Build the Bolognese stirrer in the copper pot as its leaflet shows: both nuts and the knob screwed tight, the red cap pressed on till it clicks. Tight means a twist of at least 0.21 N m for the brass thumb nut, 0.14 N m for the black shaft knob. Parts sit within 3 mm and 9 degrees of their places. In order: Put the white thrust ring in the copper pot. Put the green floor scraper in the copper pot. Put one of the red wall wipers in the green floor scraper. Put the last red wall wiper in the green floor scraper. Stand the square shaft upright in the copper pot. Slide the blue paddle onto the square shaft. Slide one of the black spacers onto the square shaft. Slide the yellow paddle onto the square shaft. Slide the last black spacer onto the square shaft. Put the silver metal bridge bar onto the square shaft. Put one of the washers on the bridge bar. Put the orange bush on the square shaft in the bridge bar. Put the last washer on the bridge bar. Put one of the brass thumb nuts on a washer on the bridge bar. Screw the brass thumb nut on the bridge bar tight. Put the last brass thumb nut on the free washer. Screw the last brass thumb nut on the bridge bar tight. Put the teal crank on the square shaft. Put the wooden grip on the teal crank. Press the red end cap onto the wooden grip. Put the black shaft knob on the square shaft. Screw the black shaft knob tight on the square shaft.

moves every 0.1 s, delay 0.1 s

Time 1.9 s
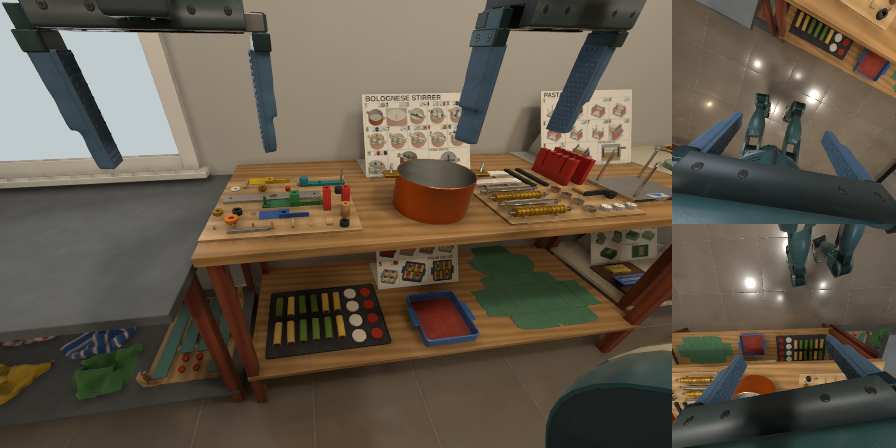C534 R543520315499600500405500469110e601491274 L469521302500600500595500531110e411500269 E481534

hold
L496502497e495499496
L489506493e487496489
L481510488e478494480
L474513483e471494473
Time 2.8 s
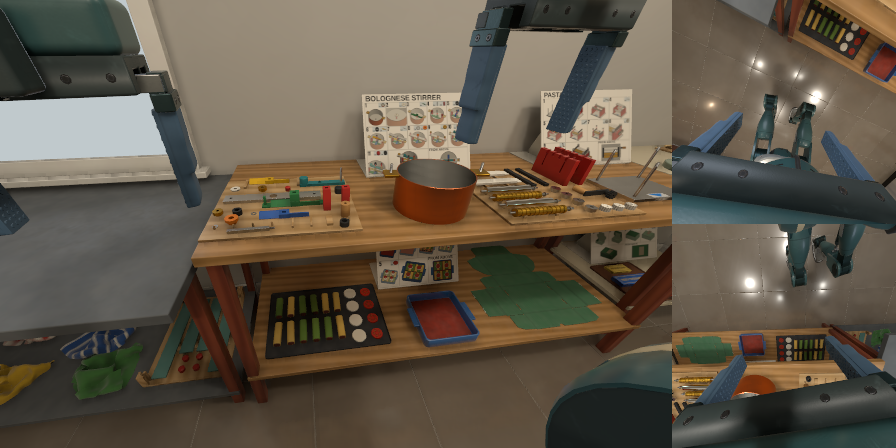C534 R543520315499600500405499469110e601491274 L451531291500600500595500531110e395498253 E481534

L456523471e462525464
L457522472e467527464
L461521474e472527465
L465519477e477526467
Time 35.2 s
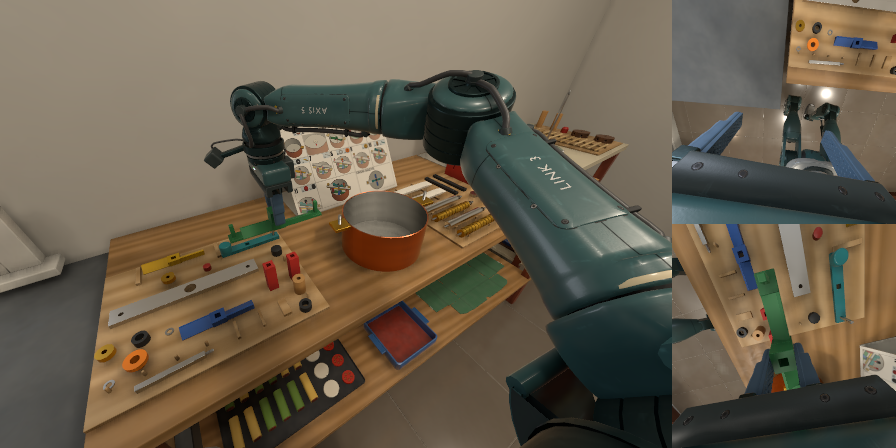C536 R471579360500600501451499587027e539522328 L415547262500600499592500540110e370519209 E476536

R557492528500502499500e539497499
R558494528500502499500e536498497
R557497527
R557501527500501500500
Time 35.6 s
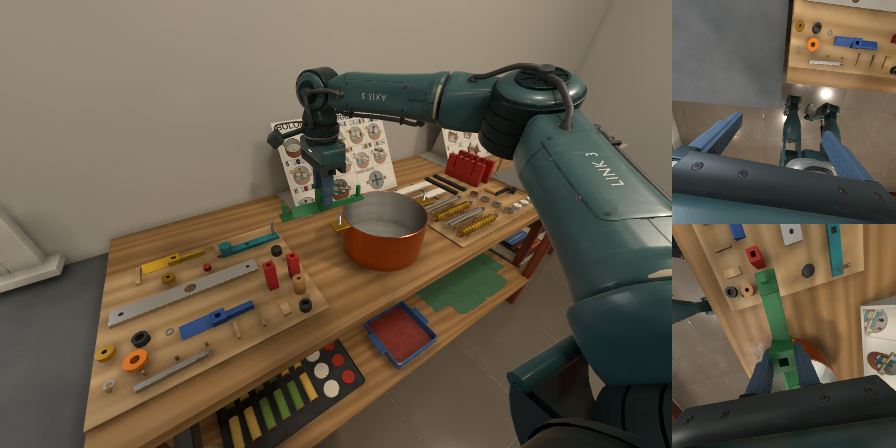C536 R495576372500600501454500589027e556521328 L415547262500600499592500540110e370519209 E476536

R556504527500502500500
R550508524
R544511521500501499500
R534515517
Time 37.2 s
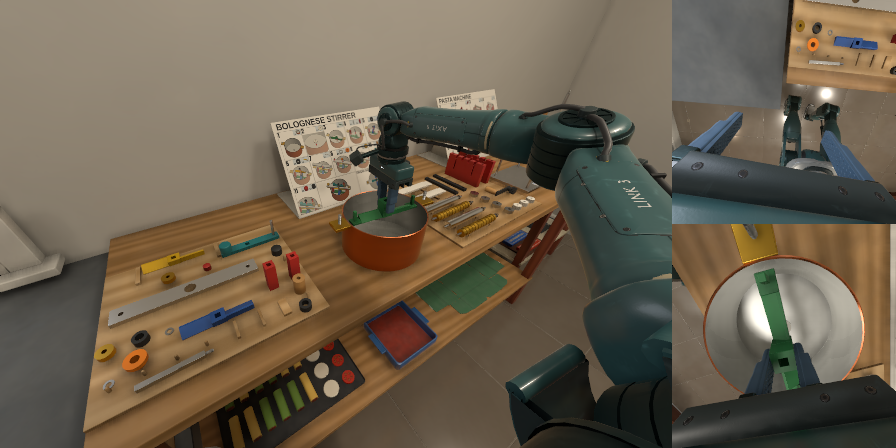C536 R530595389501600500457500590027e573531327 L415547262500600499592500540110e370519209 E476536

R499532501
R500526500
R500519500
R500513500
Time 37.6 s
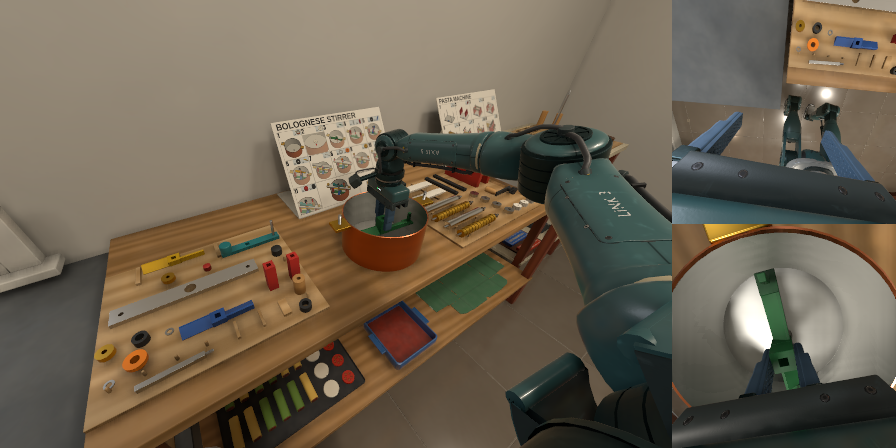C536 R530608389500600500457500590027e572537328 L415547262500600499592500540110e370519209 E476536

R500509500
R500507500
R500505500
R500504500
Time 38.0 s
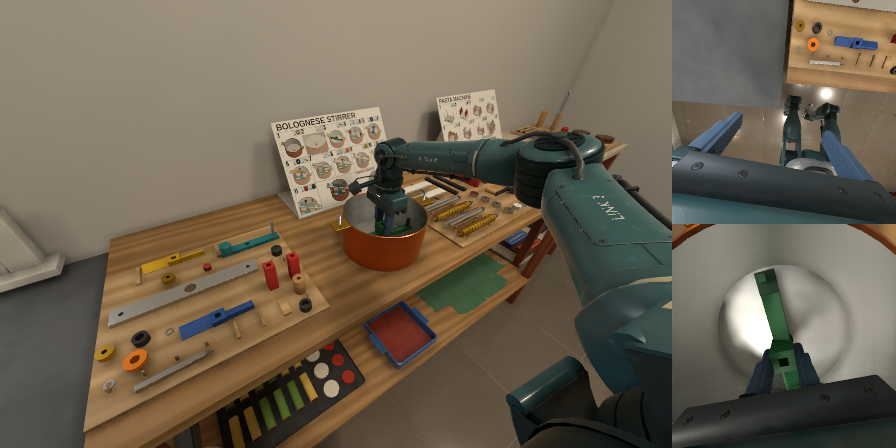C536 R530612389500600501457500590027e572539328 L415547262500600499592500540110e370519209 E476536

R500504500
hold
hold
hold
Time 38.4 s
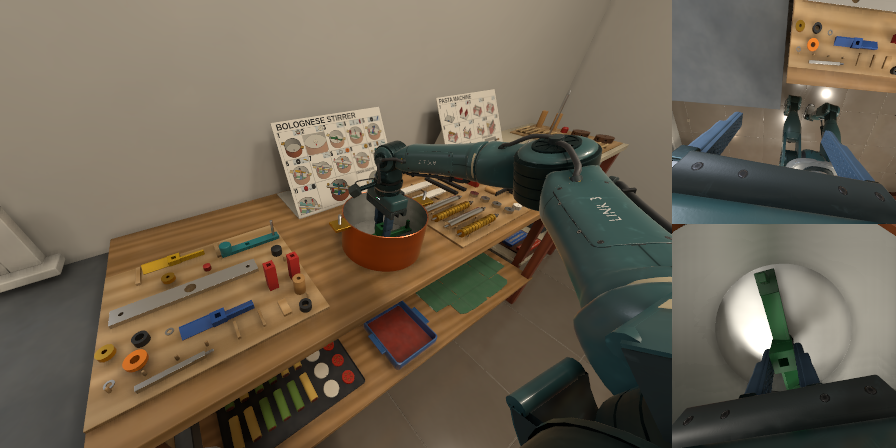C536 R530613389500600500457500590027e572540329 L415547262500600499592500540110e370519209 E476536

hold
R500505501
R500509501
R500508501
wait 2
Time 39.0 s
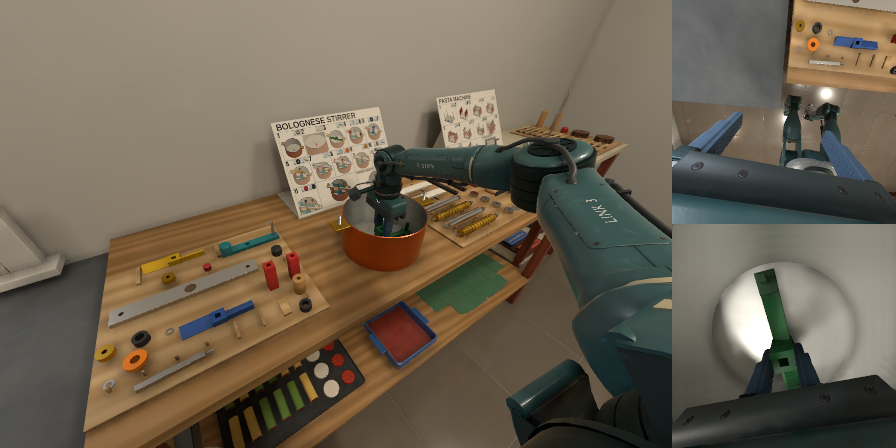C536 R530615389500600500457500590027e571541329 L415547262500600499592500540110e370519209 E476536

hold
R500501501501500500515
R500501501501500500509
hold
hold
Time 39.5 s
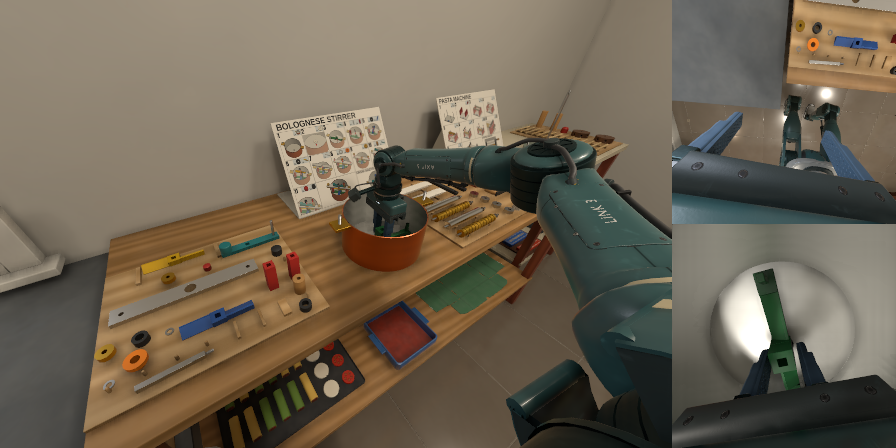C536 R530616389501600501457499590036e571541329 L415547262500600499592500540110e370519209 E476536

hold
hold
R500490499
R500480499
R500468500
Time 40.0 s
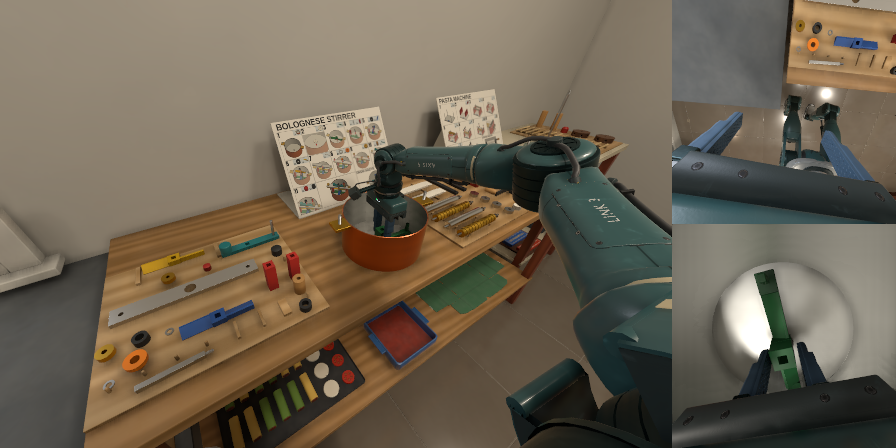C537 R530613389500600501457499590036e572540328 L415547262500600499592500540110e370519209 E476536

R499460500
R497451498499502500500
R491447494499505500500
R476457485500512500500e493475498
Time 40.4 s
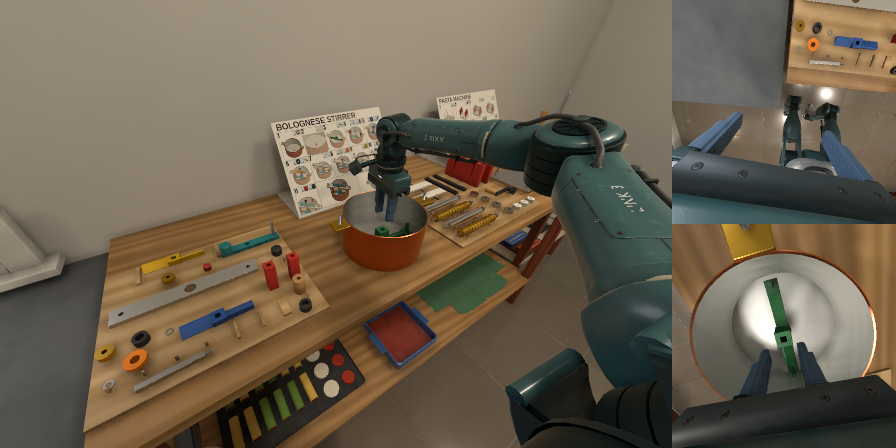C536 R530595389500600501459500591036e573534327 L415547262500600499592500540110e370519209 E476536

R460471475500520499500e488479499
R451483470500528499500
R447489469500532500500
R447494468500535501500
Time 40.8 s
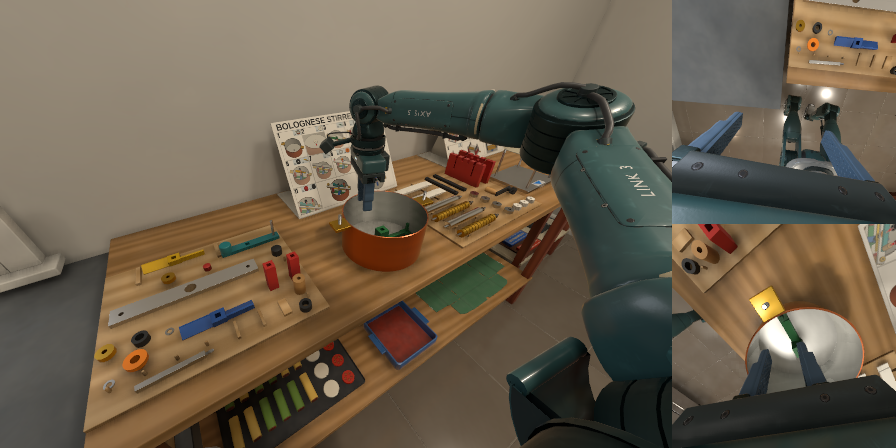C536 R513584378501600501489499599036e569525327 L415547262500600499592500540110e370519209 E476536

R447498467500538500500
R447501468500539500500e467490502
R447504468500539501500e465491501
R448507469501537501500e464492499
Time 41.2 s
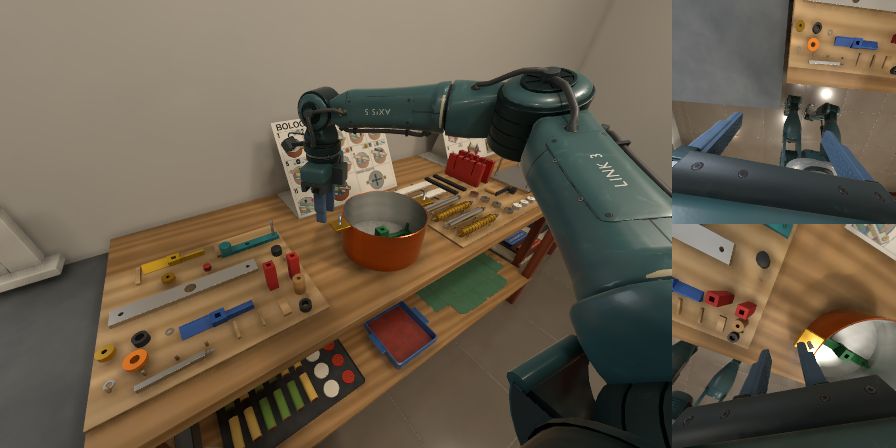C536 R490583365501600500542500591036e557521328 L415547262500600499592500540110e370519209 E476536

R450510470501534500500
R456513474500528500500
R462517478500523501500
R471519483500517501500
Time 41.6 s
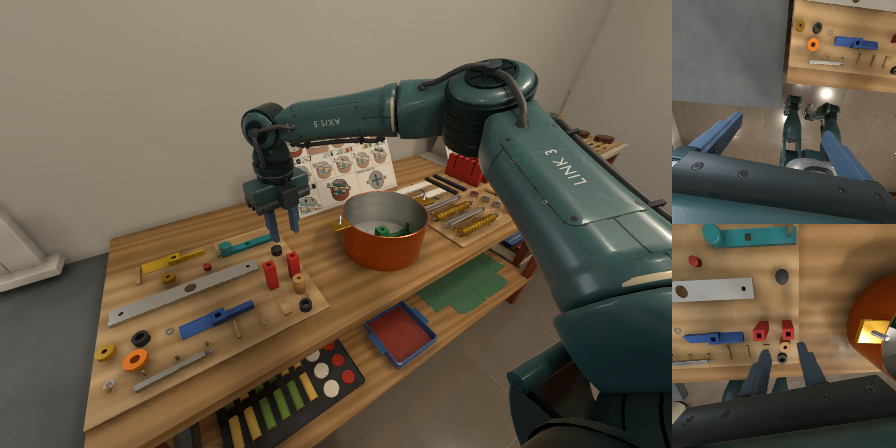C536 R470588353501600500578499563036e541519328 L415547262500600499592500540110e370519209 E476536

R479519487500512501500
R488518493500507500500
R495515497501503500500
R498509499
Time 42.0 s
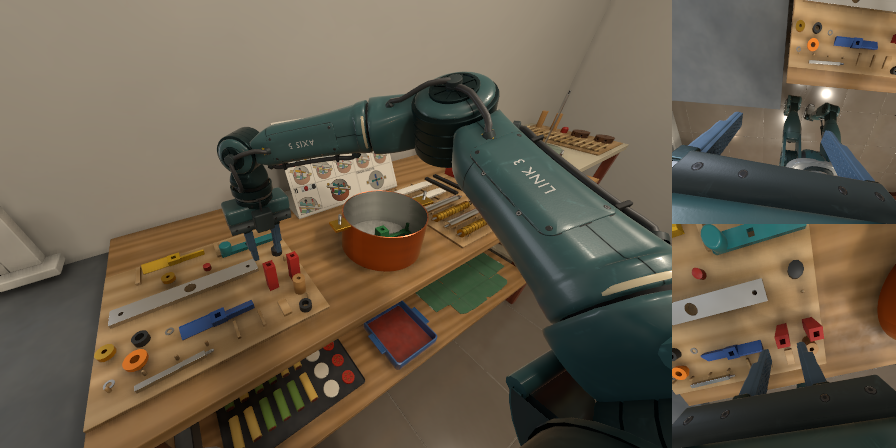C536 R462595348500600500587500550036e533523328 L415547262500600499592500540110e370519209 E476536

hold
hold
hold
R500507501
R500514501499499500500
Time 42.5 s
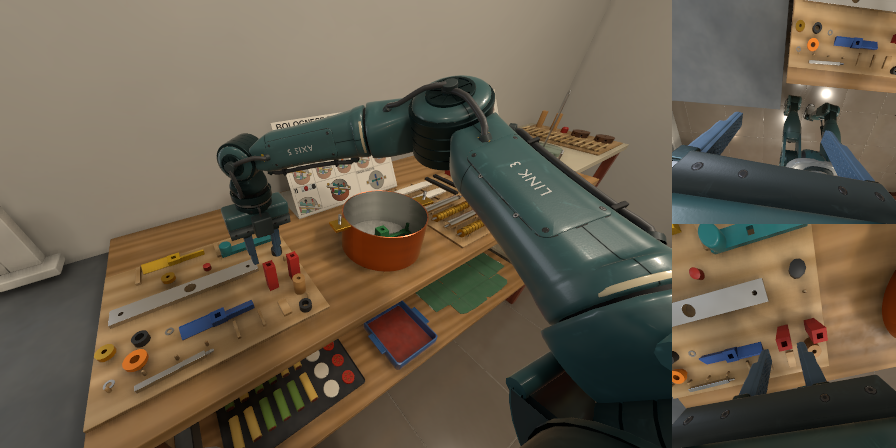C536 R462597348500600501587500550036e532523328 L415547262500600499592500540110e370519209 E476536

R500521501499498500500
R500522501
R500519500
R500513500
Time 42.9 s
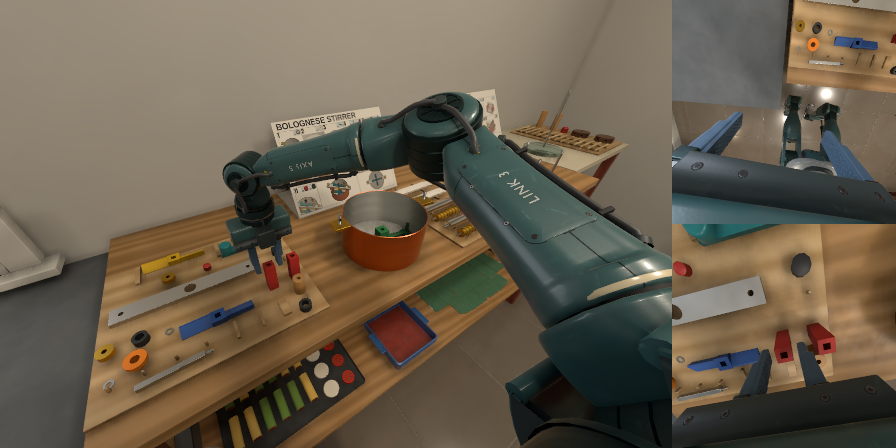C536 R462605348500600500586500552036e531528328 L415547262500600499592500540110e370519209 E476536

R500507500
hold
hold
R500500500500500500475
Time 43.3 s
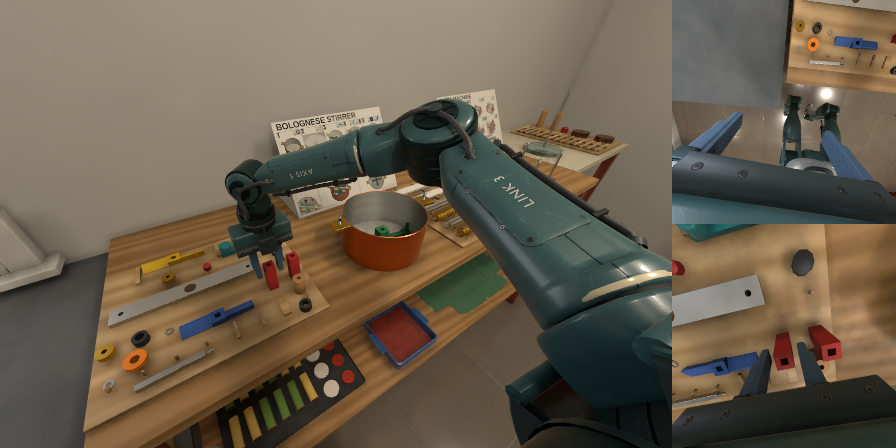C536 R462608348500600500586500552036e531530329 L415547262500600499592500540110e370519209 E476536

hold
hold
hold
hold
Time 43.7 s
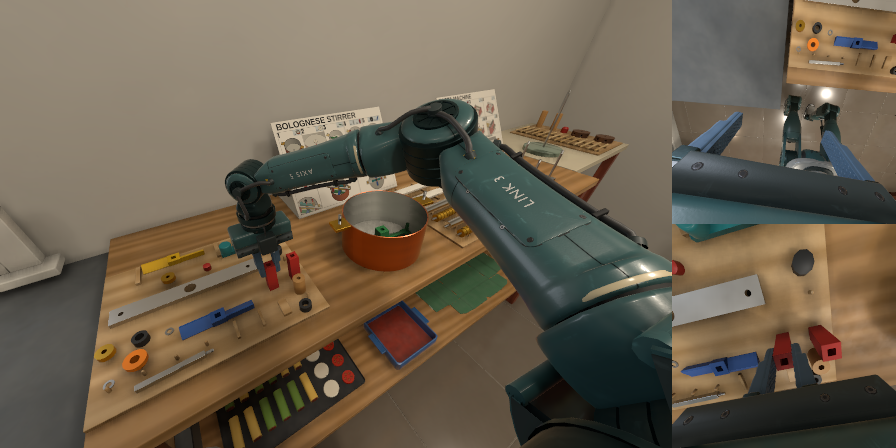C536 R462608348500600500586500552022e531530329 L415547262500600499592500540110e370519209 E476536

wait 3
R500490500
R500478500
R500465500
R500456500500502500500
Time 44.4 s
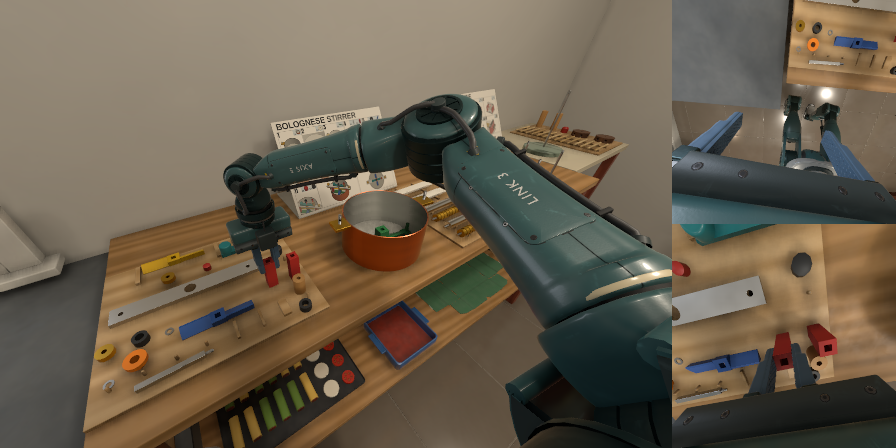C537 R462604348500600500586500552021e531527328 L415547262500600499592500540110e370519209 E476536

R502446501500508500500
R504440502500514500500e506469490
R509437506500520500500e507468489
R513438509500524500500
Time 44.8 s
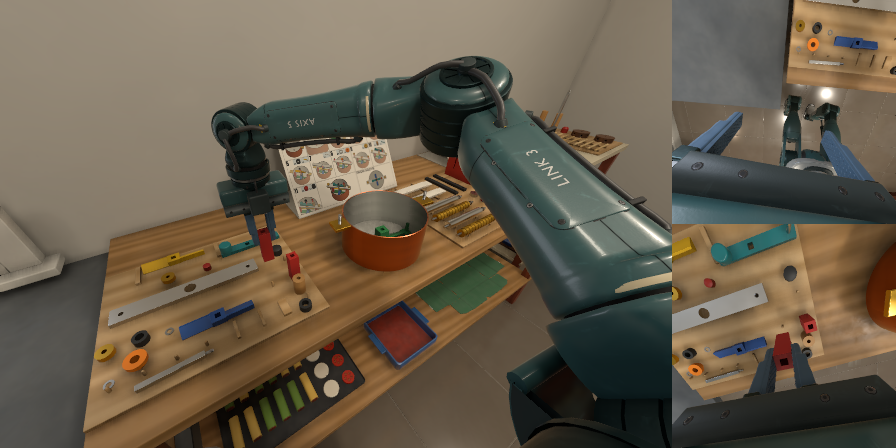C536 R463582349500600500591500542021e534517326 L415547262500600499592500540110e370519209 E476536

R520441515500527500500
R526446519500529500500
R534453525500532500500
R540463530499533500500
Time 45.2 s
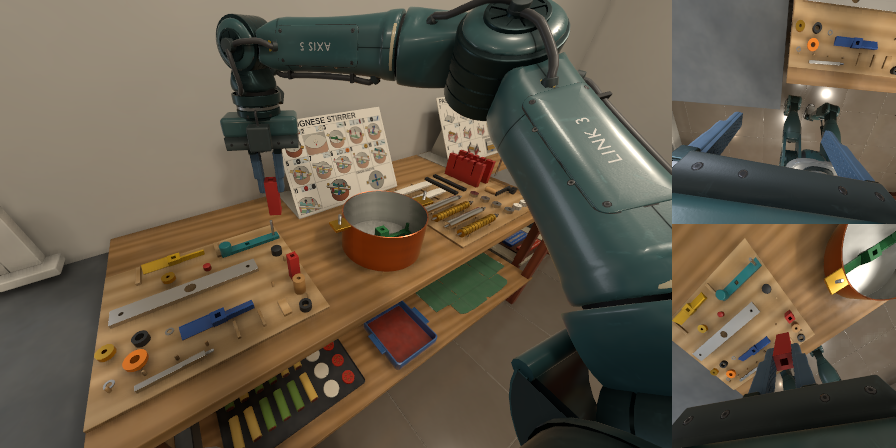C536 R471557355500600500600500505021e539506322 L415547262500600499592500540110e370519209 E476536

R546479535499533499500
R549495537500533499500
R548514536500532499500
R543530533500531500500e523511506
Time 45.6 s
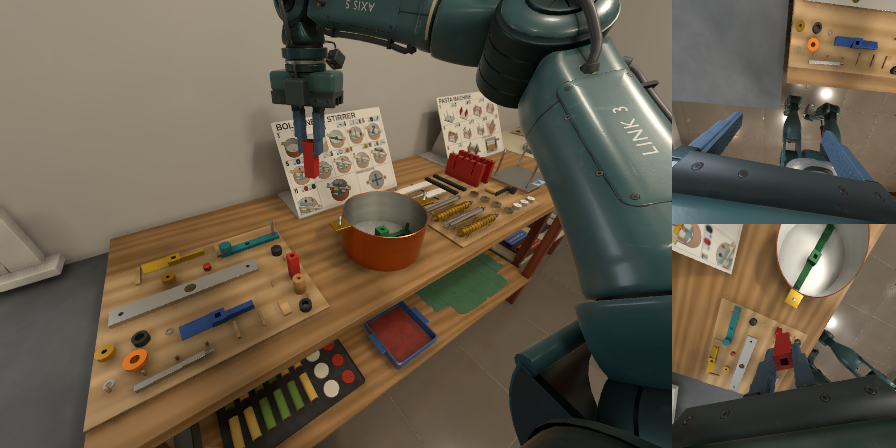C536 R489547369500600499590500457021e546504321 L415547262500600499592500540110e370519209 E476536

R535544528500530500500
R528550522501527500500
R520552515501523499500
R512548509500518500500e512524509
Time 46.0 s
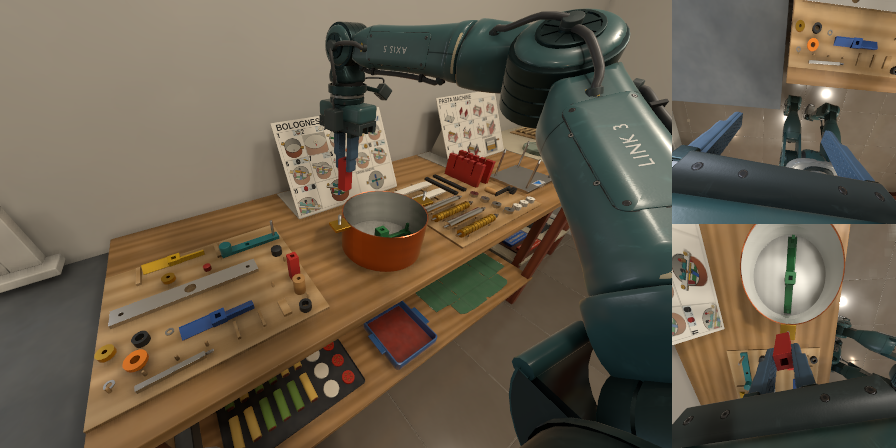C536 R505564381500600499564500423021e555511324 L415547262500600499592500540110e370519209 E476536

R506541505500513500500
R503534503500510500500
R501525502501506500500
R501518501501503500500
